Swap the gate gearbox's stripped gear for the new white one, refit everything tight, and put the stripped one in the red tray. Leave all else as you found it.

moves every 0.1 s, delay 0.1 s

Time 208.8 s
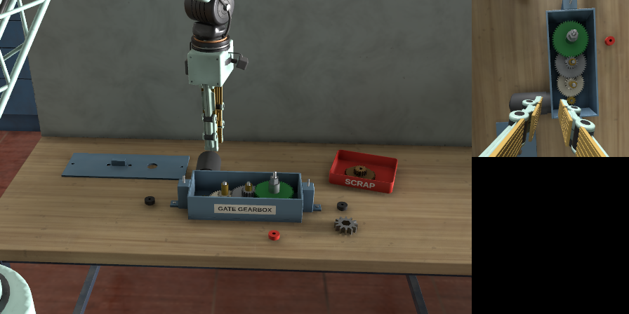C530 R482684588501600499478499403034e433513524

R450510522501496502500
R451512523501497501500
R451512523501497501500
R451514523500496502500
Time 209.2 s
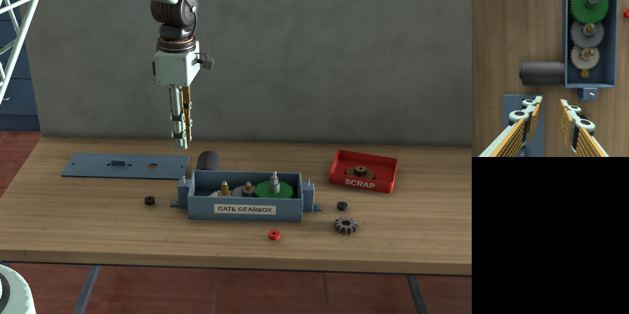C530 R462688598502600499483500401034e423514531

R451515523500496502500
R452516523501496502500
R452517522501496502500
R453519522501496502500
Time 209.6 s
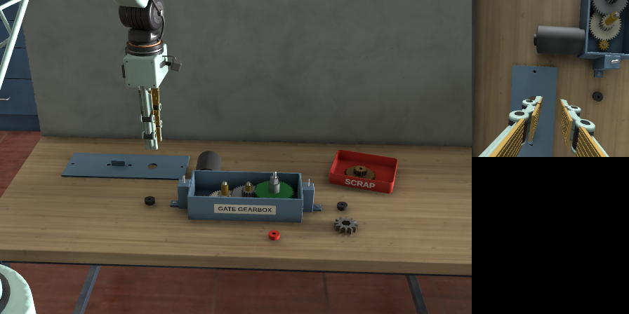C530 R441694607501600499489499401034e413518541

R454522522501496502500
R460524519501497501500
R468525515501498501500
R479522510
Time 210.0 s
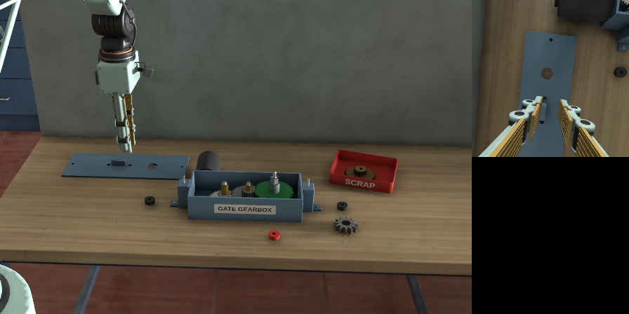C530 R424704616502600499493499400034e404524551

R489515505
R496507502
hold
R501500500
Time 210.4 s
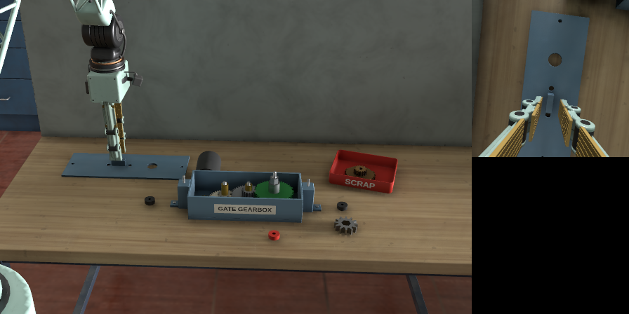C530 R419709618501600499494499400034e403527554

hold
hold
hold
R500503500
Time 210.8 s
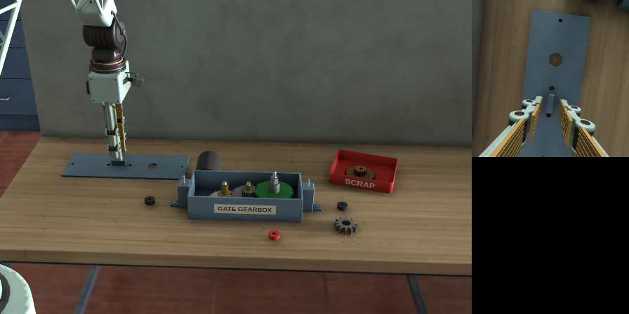C530 R419709618500600500494500400034e404527554

R500508500500499500500
R500512500
R500514500
R500512500
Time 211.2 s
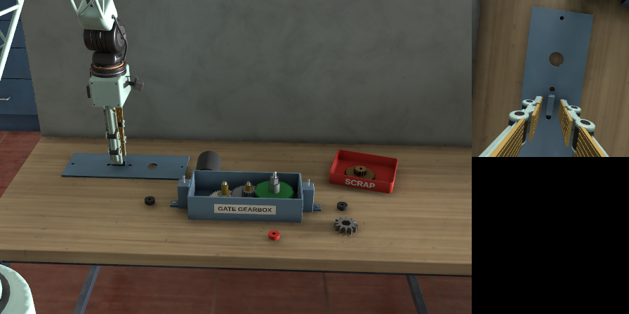C530 R419714618500600499495499400034e404529557

R501509500
R500504500
R500501500
hold
